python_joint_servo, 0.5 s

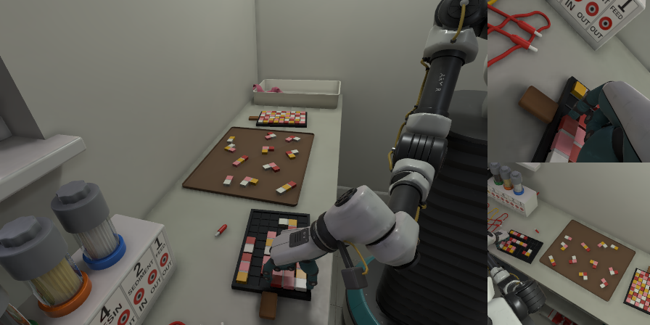R joints 34 -2 63 -38 -80 66, 580 -310 32, -1 -4 -100, 44 -90 3, 46, tips 14 5 124, 15 86 126, 7 45 62, -10 42 56, -22 42 51. Torso joints 364. Base. Camera 868 -162 526, -65 -54 -53, -61 79 -7
arm.servo_j([0.593, -0.037, 1.097, -0.655, -1.401, 1.151])
arm.gripper.move(0.046)
arm.move_thumb(0.014, 0.005, 0.124)
arm.move_index(0.015, 0.086, 0.126)
arm.move_middle(0.007, 0.045, 0.062)
arm.move_ring(-0.010, 0.042, 0.056)
arm.move_little(-0.022, 0.042, 0.051)
torso.move(0.364)
base.move(0.000, 0.000, 0.000)

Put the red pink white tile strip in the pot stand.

arm.servo_j([0.592, -0.036, 1.087, -0.655, -1.390, 1.158])
arm.gripper.move(0.050)
arm.move_thumb(0.015, 0.001, 0.124)
arm.move_index(0.015, 0.089, 0.126)
arm.move_ring(-0.010, 0.041, 0.056)
